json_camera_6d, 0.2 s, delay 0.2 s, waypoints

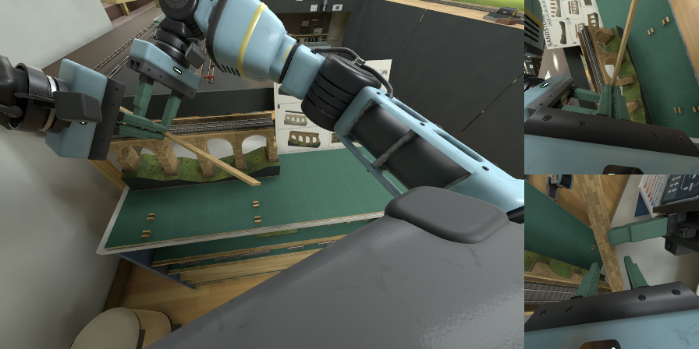R -219 -108 351, -40 90 17, -40 -1 -92, 44. L -193 -79 319, 41 1 91, -40 90 17, 4. Base. Head -26 50. Camera 474, 0 -64 -77
{"right": {"position": [-0.219, -0.108, 0.351], "rotation": [0.822, 0.438, -0.364, -0.402, -0.005, -0.915], "gripper": 0.044}, "left": {"position": [-0.193, -0.079, 0.319], "rotation": [0.822, 0.428, -0.375, -0.395, 0.904, 0.165], "gripper": 0.004}, "base": [0.000, 0.000, 0.000], "head": [-0.447, 0.873]}

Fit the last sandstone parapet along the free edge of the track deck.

{"right": {"position": [-0.213, -0.121, 0.348], "rotation": [0.826, 0.431, -0.365, -0.406, 0.004, -0.914], "gripper": 0.044}, "left": {"position": [-0.193, -0.079, 0.318], "rotation": [0.818, 0.438, -0.373, -0.406, 0.899, 0.166], "gripper": 0.001}, "base": [0.000, 0.000, 0.000], "head": [-0.445, 0.873]}
